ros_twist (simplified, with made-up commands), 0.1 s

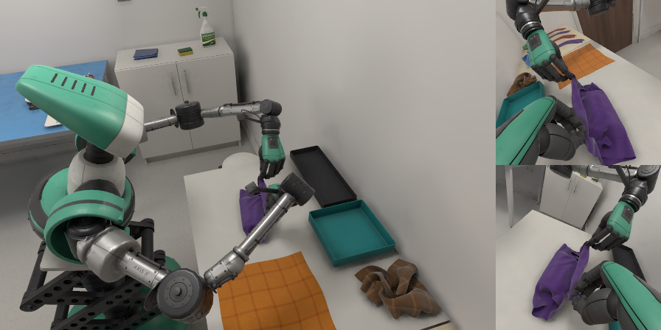R 572 -184 108, -19 2 -98, 20 98 -2, 0, tips 15 48 121, 22 59 126, 4 52 124, -13 50 122, -27 53 109. L 597 -3 107, -24 4 -97, 1 100 3, 0, tips 15 -49 120, 22 -57 125, 4 -52 123, -13 -51 122, -27 -52 110. Base. Camera 391 -791 802, 15 77 -63, 97 -24 -5

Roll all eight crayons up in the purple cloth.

right_twist: {linear: {x: -0.013, y: 0.001, z: 0.026}, angular: {x: 0.00, y: 0.00, z: 0.00}}
right_gripper: {position: 0.000}
right_thumb: {thumb_x: 0.000, thumb_y: 0.000, thumb_z: 0.000}
right_index: {index_x: 0.000, index_y: 0.000, index_z: 0.000}
right_middle: {middle_x: 0.000, middle_y: 0.000, middle_z: 0.000}
right_ring: {ring_x: 0.000, ring_y: 0.000, ring_z: 0.000}
right_little: {little_x: 0.000, little_y: 0.000, little_z: 0.000}
left_twist: {linear: {x: -0.003, y: -0.002, z: 0.023}, angular: {x: 0.00, y: 0.00, z: 0.00}}
left_gripper: {position: 0.000}
left_thumb: {thumb_x: 0.000, thumb_y: 0.000, thumb_z: 0.000}
left_index: {index_x: 0.000, index_y: 0.000, index_z: 0.000}
left_middle: {middle_x: 0.000, middle_y: 0.000, middle_z: 0.000}
left_ring: {ring_x: 0.000, ring_y: 0.000, ring_z: 0.000}
left_little: {little_x: 0.000, little_y: 0.000, little_z: 0.000}
cmd_vel: {linear: {x: 0.000, y: 0.000}, angular: {z: 0.00}}
